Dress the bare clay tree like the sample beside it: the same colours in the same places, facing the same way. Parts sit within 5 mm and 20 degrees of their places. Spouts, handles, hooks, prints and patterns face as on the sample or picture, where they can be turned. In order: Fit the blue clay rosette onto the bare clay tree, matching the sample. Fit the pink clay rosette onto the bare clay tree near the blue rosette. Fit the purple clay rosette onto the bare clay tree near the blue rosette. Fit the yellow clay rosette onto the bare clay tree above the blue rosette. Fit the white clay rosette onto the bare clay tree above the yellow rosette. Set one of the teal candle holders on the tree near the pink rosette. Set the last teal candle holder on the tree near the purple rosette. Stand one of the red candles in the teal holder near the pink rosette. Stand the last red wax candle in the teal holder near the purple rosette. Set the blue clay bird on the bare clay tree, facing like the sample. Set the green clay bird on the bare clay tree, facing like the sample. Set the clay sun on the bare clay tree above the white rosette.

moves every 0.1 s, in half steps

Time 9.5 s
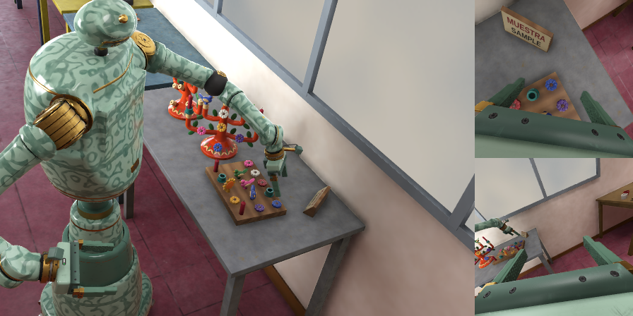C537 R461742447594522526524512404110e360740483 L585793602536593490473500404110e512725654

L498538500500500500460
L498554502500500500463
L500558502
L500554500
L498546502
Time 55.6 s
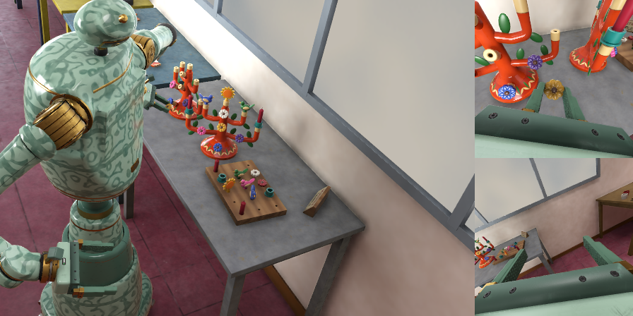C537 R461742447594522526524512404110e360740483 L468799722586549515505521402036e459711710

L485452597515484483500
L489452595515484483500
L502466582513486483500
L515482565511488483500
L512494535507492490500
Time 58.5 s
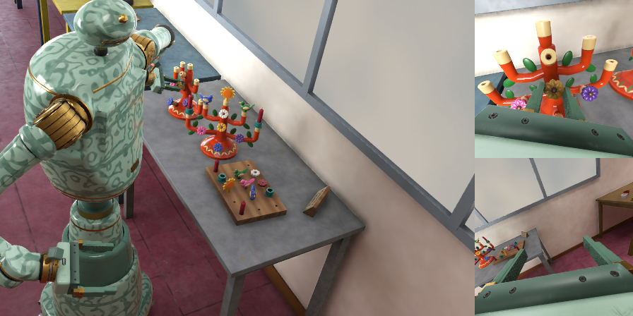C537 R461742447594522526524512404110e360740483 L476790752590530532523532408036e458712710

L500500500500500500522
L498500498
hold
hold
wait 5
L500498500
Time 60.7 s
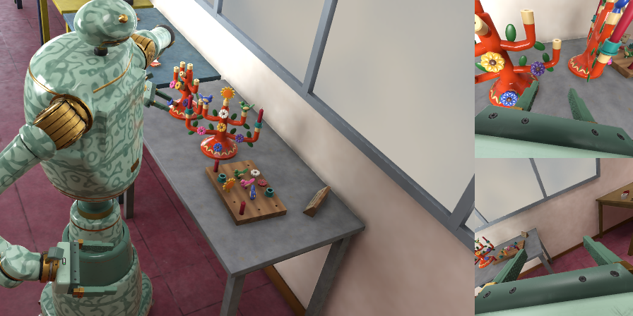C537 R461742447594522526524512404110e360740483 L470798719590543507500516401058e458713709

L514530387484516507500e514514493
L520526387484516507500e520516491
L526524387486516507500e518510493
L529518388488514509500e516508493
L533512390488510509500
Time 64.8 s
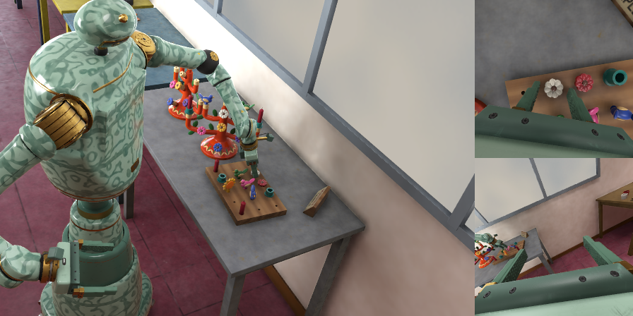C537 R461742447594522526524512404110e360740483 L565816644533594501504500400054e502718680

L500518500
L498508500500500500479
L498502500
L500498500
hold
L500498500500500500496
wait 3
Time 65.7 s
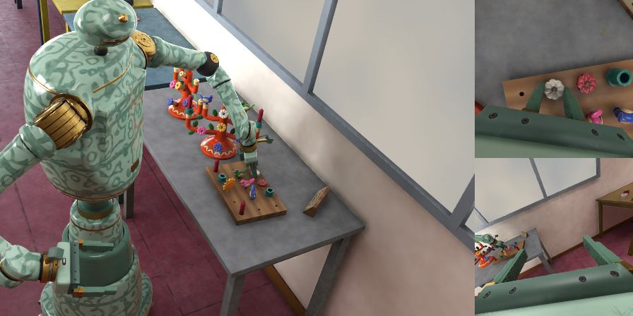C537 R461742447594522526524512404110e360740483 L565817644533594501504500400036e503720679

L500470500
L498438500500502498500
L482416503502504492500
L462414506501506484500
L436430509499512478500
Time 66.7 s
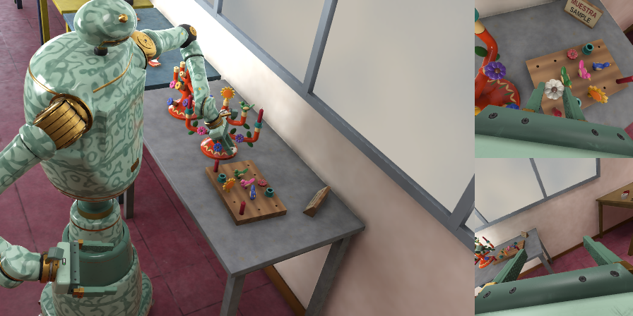C537 R461742447594522526524512404110e360740483 L536795649560579490484500401036e477706705

L397512525495518476500
L399512529495516476500
L404512535497516476500
L406512539497514478500
L408508547497510478500
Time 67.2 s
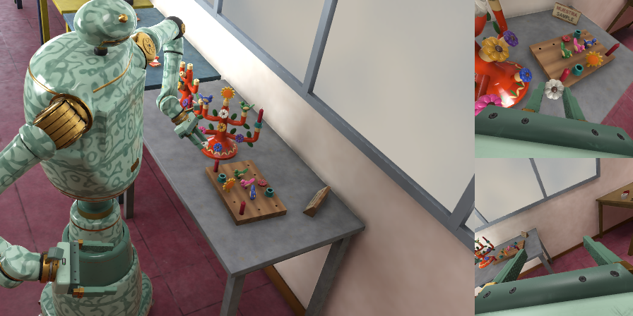C537 R461742447594522526524512404110e360740483 L508798657574564478469502405036e466703709

L411504554499508480500
L415498562501504482500
L421492568501500482500
L428486576503496482500
L434482583505494484500
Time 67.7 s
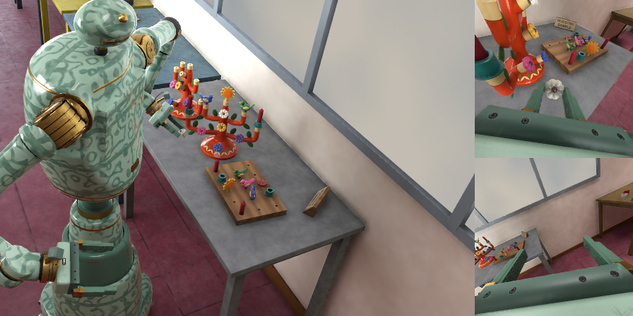C537 R461742447594522526524512404110e360740483 L485797675583550476467508406036e463705710

L440478591505488486500
L449472595505484488500
L457466598507482490500
L463460602509478490500
L469458604512476491500
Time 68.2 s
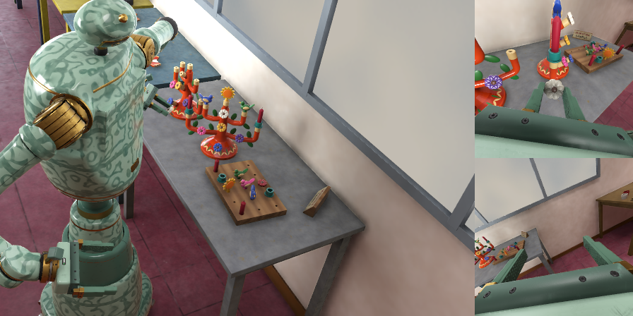C537 R461742447594522526524512404110e360740483 L470789700590542490481516403036e460705711

L475456603512474491500
L483454607512472491500
L489452609512470491500
L495452610512468491500
L503458608514468491500
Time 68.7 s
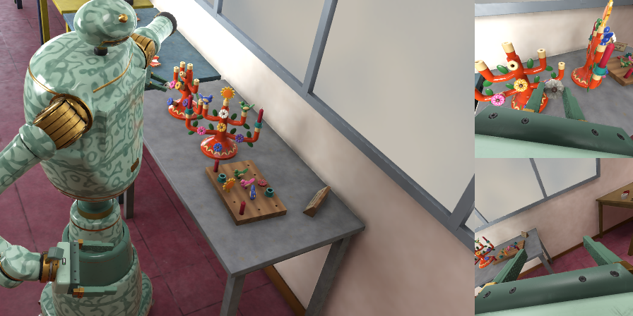C537 R461742447594522526524512404110e360740483 L464776729592536516507526404036e459700711

L519474593513474489500
L528490575509480490500
L520498543506488492500
hold
hold
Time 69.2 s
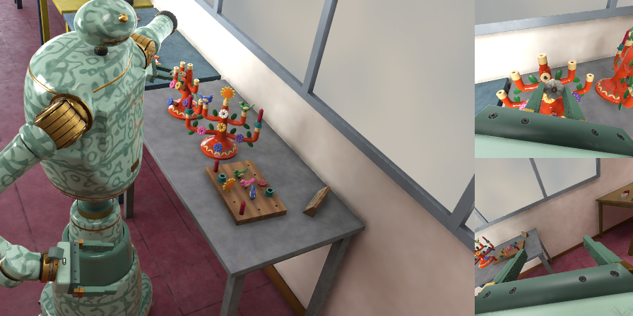C537 R461742447594522526524512404110e360740483 L468773744591529531521531407036e459699711

hold
L502500502500498500500
L502498504
L507490514
L513484523
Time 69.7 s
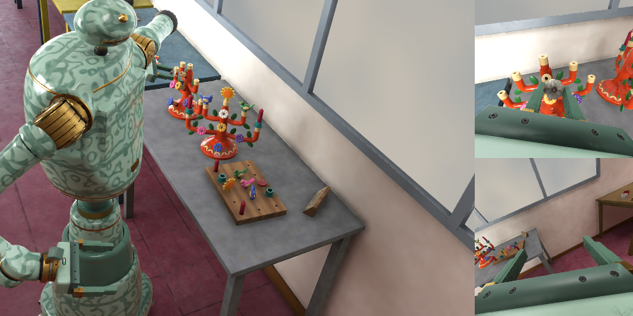C537 R461742447594522526524512404110e360740483 L469772746590528532522531408036e459698711

L515488523
L515494519
L513500511
L510504505
L510508505
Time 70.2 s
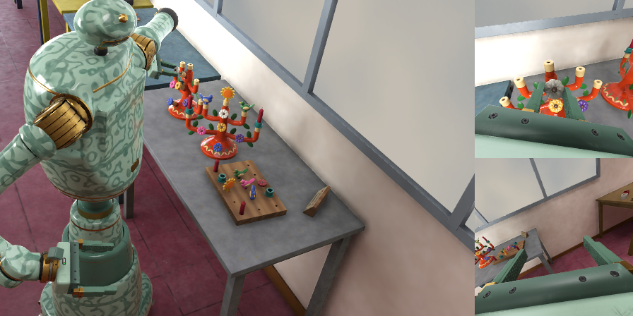C537 R461742447594522526524512404110e360740483 L472771750591528532522531408036e459696711

L512512507
L514514507
L512512505
L506506504
hold
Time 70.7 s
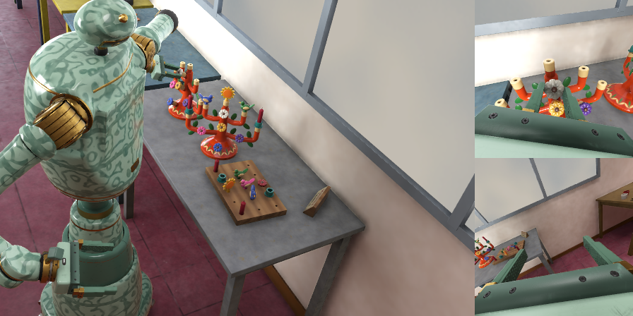C537 R461742447594522526524512404110e360740483 L476773752591528532523531408036e460698711

hold
L498500498500500500522
hold
L498498500
hold
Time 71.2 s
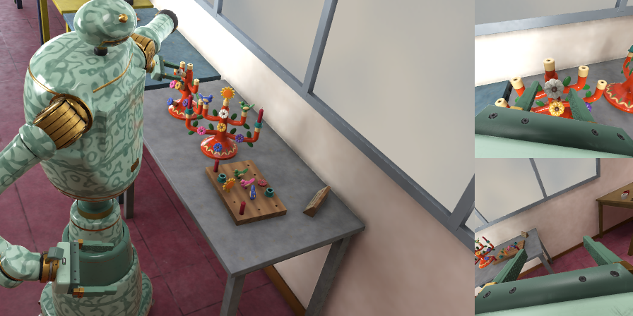C537 R461742447594522526524512404110e360740483 L475773752591528532523531408058e459698711

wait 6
L502498500
hold
hold
hold
L477490483498504504500
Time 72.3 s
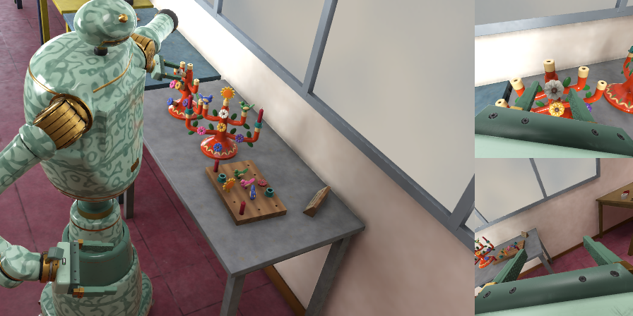C537 R461742447594522526524512404110e360740483 L476773752591528532523531408058e460698711

L454482462496508506500
L447498435492518506500
L454524412488528507500
L465542400486532507500
L477550395486532505500
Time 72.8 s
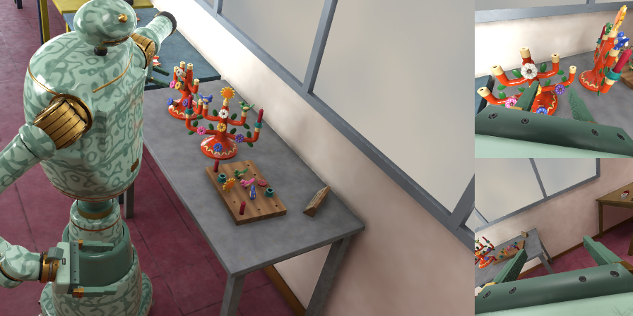C537 R461742447594522526524512404110e360740483 L464776733593536512503525403058e458701711

L489552392486530505500
L501550392488530505496
L513548393490528504500
L523546393490524506500
L533542394490522508500
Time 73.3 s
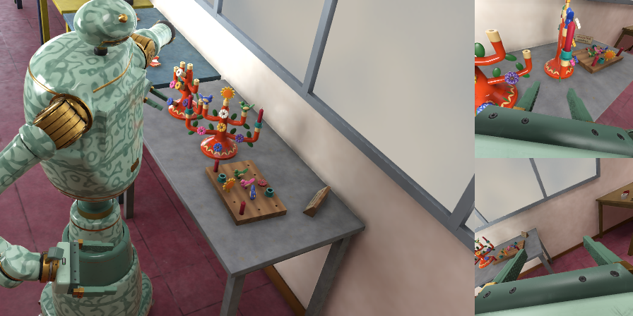C537 R461742447594522526524512404110e360740483 L466789704591540485478514404054e458709710

L541536396492520508500
L551530401494518508500
L557526405494514508497
L564520409496510510500
L570516414499508512500
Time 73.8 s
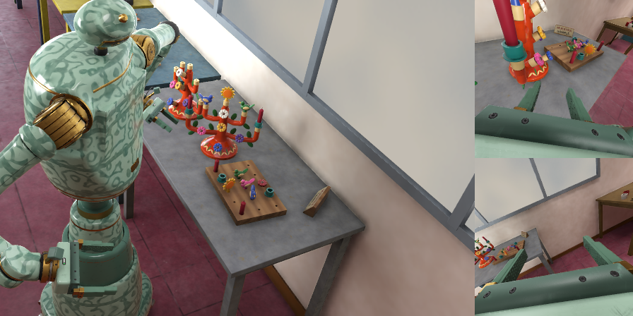C537 R461742447594522526524512404110e360740483 L480797678584545471465507407051e462708710

L576512418501508512500
L578510422501506512500
L581506428501502514500
L585502430503500514500
L585498434505500514500
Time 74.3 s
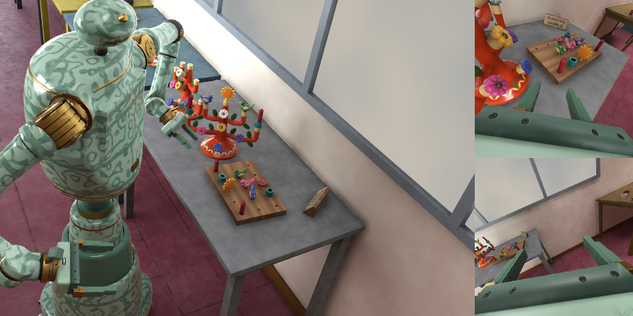C537 R461742447594522526524512404110e360740483 L503800657578555470461504408051e466706709

L587498438505498514500
L589496440505496516500
L587494442505496516500
L589494446507496516500
L592496447507494518500e557520469
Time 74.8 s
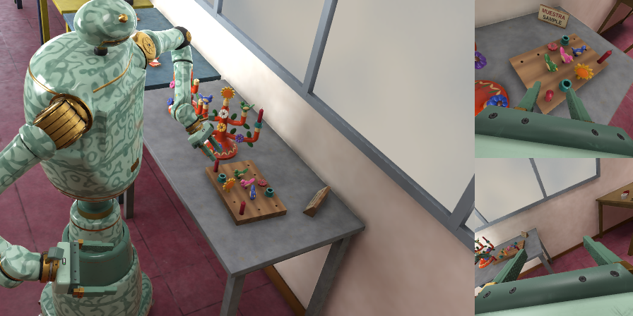C537 R461742447594522526524512404110e360740483 L528799641570567475464502407051e475711704

L590496450507494520500
L592496451509494520500
L592496453509492520500
L592498453507492522500
L592502455507492524500
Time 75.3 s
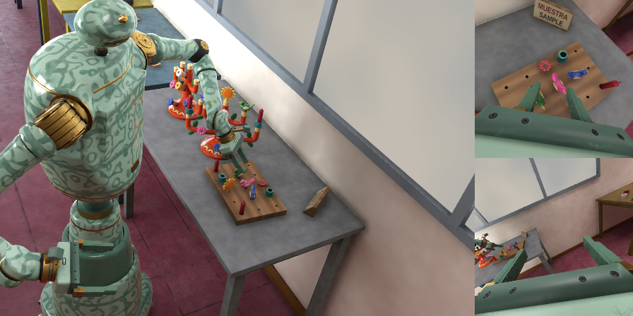C537 R461742447594522526524512404110e360740483 L554798627558580483470502405051e494715691

L592506457509492524500
L590516457509494526500
L582528460507494526500
L561542471503496522500
L535550482501498516500
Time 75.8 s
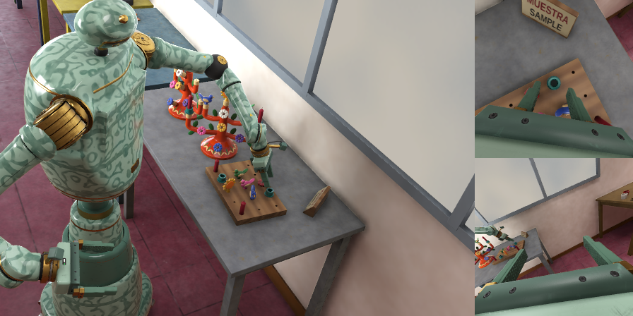C537 R461742447594522526524512404110e360740483 L577804616538592491474501403051e511717666

L514534495500498508500
L500514502
L498502504500500500500
hold
hold
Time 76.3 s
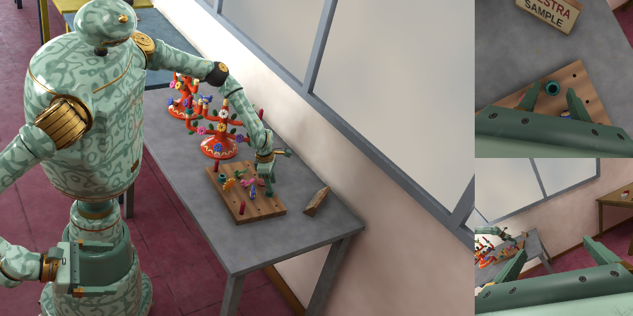C537 R461742447594522526524512404110e360740483 L579808616535593491474500403051e513720661

hold
hold
L498502502
L496502502
hold
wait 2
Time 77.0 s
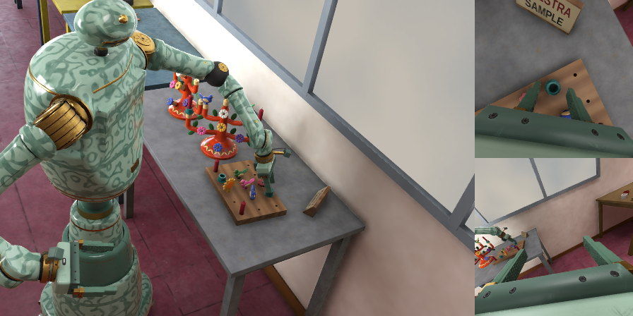C537 R461742447594522526524512404110e360740483 L578809616535593491474500403051e512720661

L500514500500498500500
L500528500500496500500
L500532500
L500526500
L498518500
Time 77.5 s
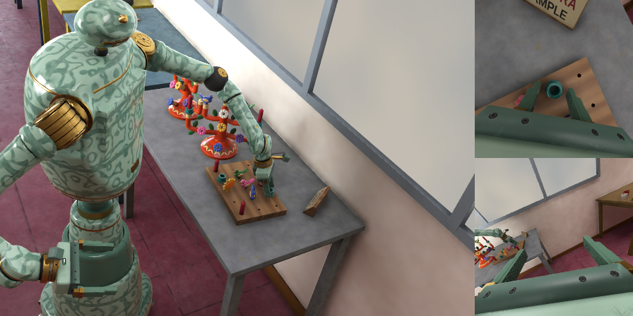C537 R461742447594522526524512404110e360740483 L579815616535593492476500403051e512724658

L500508500500498500474
hold
L500498500500500500500
hold
hold
L500500500500500500495
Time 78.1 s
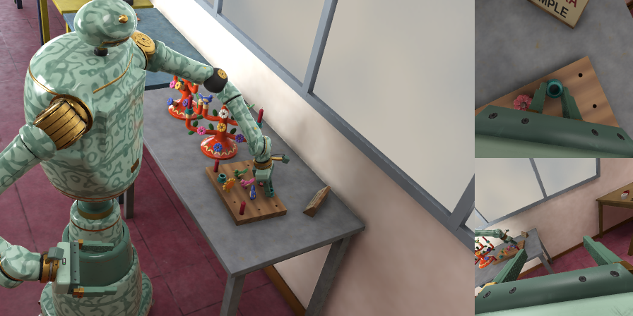C537 R461742447594522526524512404110e360740483 L578816616535593492477500403028e512724658

hold
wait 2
L500470500e505476512
L498440502e505458530
L488418509500492500500e502448544
L475410515500482502500e497446552
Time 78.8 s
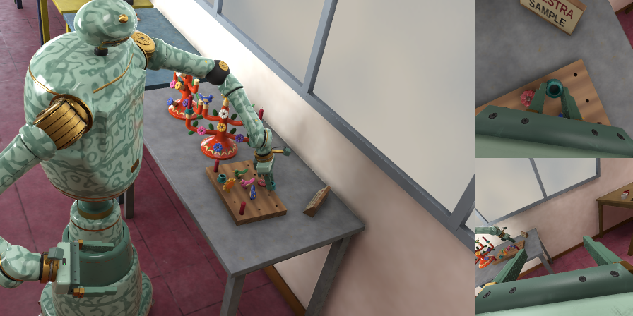C537 R461742447594522526524512404110e360740483 L577805617535593493479500402028e513717663

L461406526498478504500e487444563
L450412535498478504500e479446567
L442418541498480504500
L436424545498480506500
L434428549500480506500
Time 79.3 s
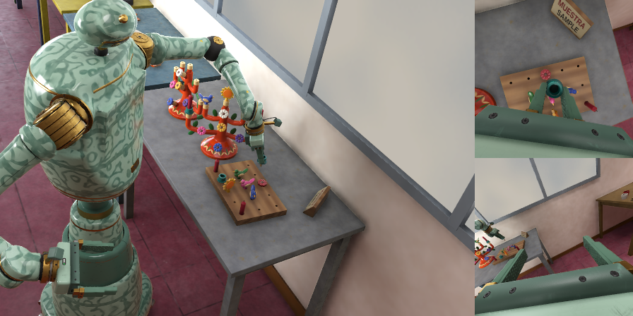C537 R461742447594522526524512404110e360740483 L564781626534594497499498400028e506703682

L435432553500480504500
L435436557500480504500
L433440559498480504500
L431444563498480504500
L431448567500480504500
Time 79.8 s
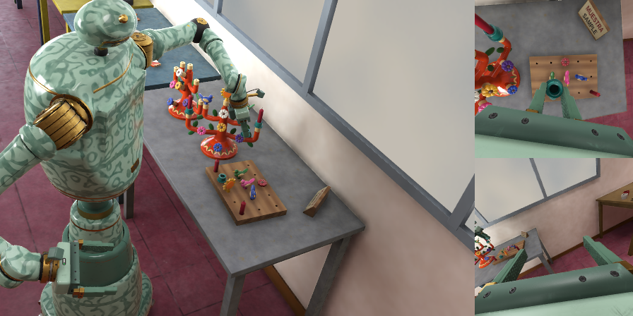C537 R461742447594522526524512404110e360740483 L545764641531595502517497402028e489696699

L433450571500480504500
L435454571500480504500
L434458575500480504500
L434462577500480504500
L436464581500480504500
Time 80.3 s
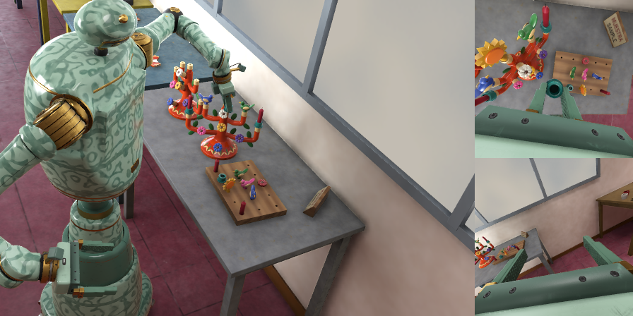C537 R461742447594522526524512404110e360740483 L527752661528596507535497406028e463695711

L438466583502480502500e391514519
L438472585502480502500e390518509
L440476587500480502500e392518501
L442478591500480502500e396512495
L443482593502480502500e403514487
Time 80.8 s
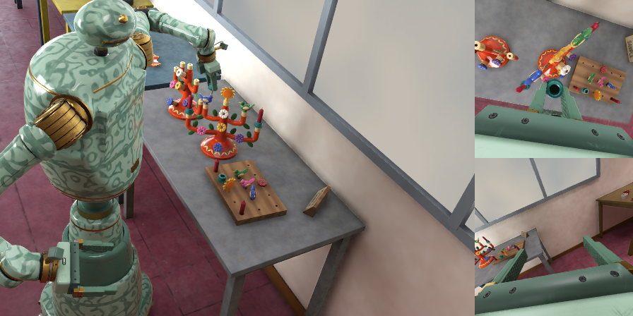C537 R461742447594522526524512404110e360740483 L510745684525596512552497415028e433699712

L445486595502480502500e411514482
L447490595502480502500e421518478
L449494597502480500500
L451498597504480500500
L451502599504480500500e453520476
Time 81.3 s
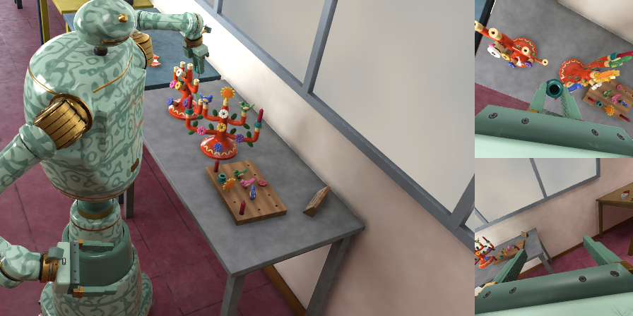C537 R461742447594522526524512404110e360740483 L495743710522596518567499426028e412703706

L453504598502480500500e465520480
L457508598502482500500e475522483
L459512600504480500500e483522487
L459518600504480500500e492522490
L461520600506480500500e500524494
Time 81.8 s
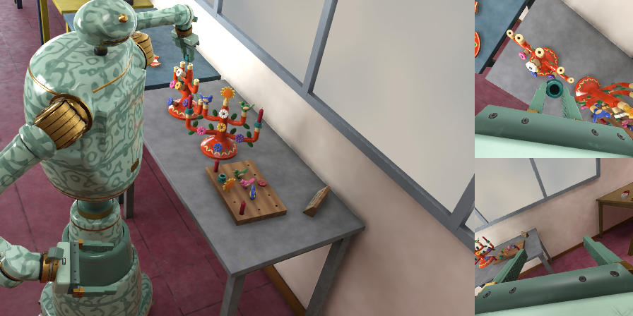C537 R461742447594522526524512404110e360740483 L482746737519596523579499439028e405710701

L465524600506480500500e506528496
L467528598504480498500e514528499
L469534598504480498500e522528503
L471540596506480500500e526526505
L473544593506480500500e534524508
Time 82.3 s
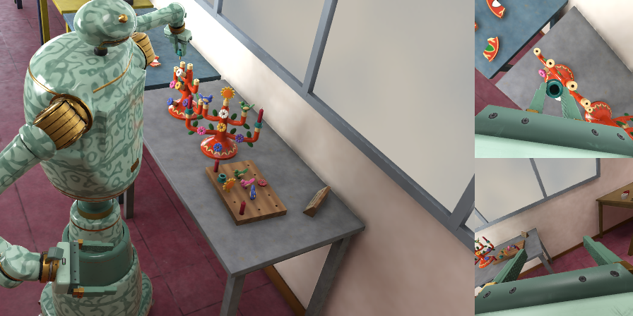C537 R461742447594522526524512404110e360740483 L472755763515595529589500455028e410717702

L474550591506480498500
L478560583506478498500
L482568573506478500500
L489568553504480500500
L495560530504484500500
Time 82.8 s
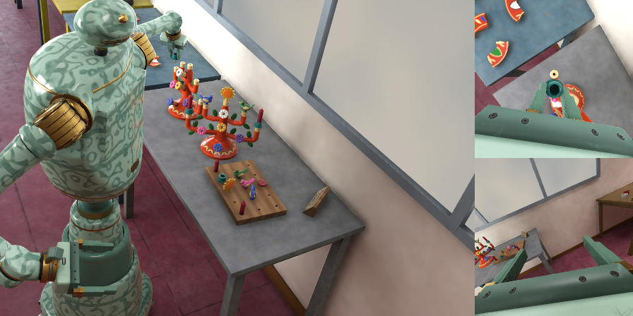C537 R461742447594522526524512404110e360740483 L466772784509594533596500474028e421722705

L499534514
L500510504502498500500
hold
hold
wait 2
L502498500
